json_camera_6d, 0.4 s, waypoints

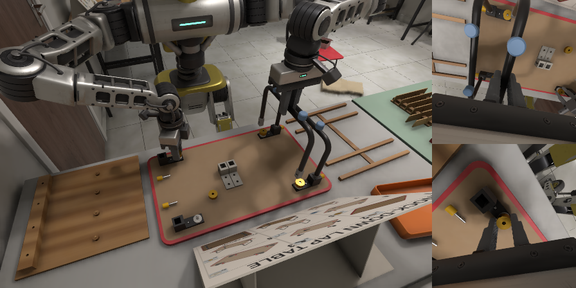R -121 28 741, 2 69 72, 11 -72 69, 24. L 182 -90 601, 2 69 72, -95 24 -21, 13. Base. Camera 591, -2 -69 -72
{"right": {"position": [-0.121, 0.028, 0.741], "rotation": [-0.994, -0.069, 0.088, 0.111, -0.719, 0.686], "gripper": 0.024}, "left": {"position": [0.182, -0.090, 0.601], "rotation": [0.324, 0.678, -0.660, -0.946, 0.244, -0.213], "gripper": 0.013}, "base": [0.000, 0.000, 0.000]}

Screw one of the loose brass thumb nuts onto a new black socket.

{"right": {"position": [-0.121, 0.027, 0.741], "rotation": [-0.884, -0.328, 0.334, 0.468, -0.645, 0.605], "gripper": 0.000}, "left": {"position": [0.182, -0.091, 0.601], "rotation": [0.324, 0.678, -0.660, -0.946, 0.245, -0.213], "gripper": 0.000}, "base": [0.000, 0.000, 0.000]}
